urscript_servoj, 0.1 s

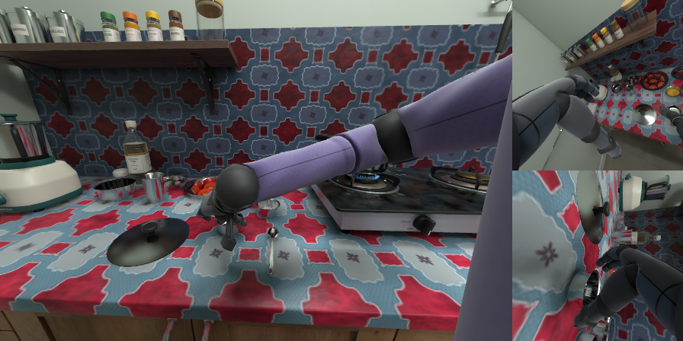R joints 68 44 -89 105 10 -75 39, 563 -266 42, 28 -60 -75, 91 42 0, 83, tips 17 -11 104, 26 92 107, 7 92 107. L joints 156 -23 -87 15 99 -106 40, 440 -68 652, 5 0 -100, -100 0 -5, 83, tips 17 11 104, 26 -92 107, 7 -92 107. Torso joints 324. Camera 227 -65 291, 70 -65 -30, -68 -73 0
servoj([1.1907, 0.7682, -1.5501, 1.8340, 0.1751, -1.3031, 0.6745]) # right
rq_move(0) # right
set_thumb([0.017, -0.011, 0.104]) # right
set_index([0.026, 0.092, 0.107]) # right
set_middle([0.007, 0.092, 0.107]) # right
servoj([2.7156, -0.4029, -1.5118, 0.2627, 1.7208, -1.8423, 0.6946]) # left
rq_move(0) # left
set_thumb([0.017, 0.011, 0.104]) # left
set_index([0.026, -0.092, 0.107]) # left
set_middle([0.007, -0.092, 0.107]) # left
set_torso([0.324])

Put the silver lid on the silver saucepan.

servoj([1.2304, 0.7486, -1.5051, 1.8543, 0.2720, -1.3244, 0.6373]) # right
set_thumb([0.017, -0.012, 0.104]) # right
set_index([0.026, 0.092, 0.106]) # right
set_middle([0.007, 0.092, 0.106]) # right
servoj([2.7152, -0.4020, -1.5118, 0.2644, 1.7208, -1.8419, 0.6953]) # left
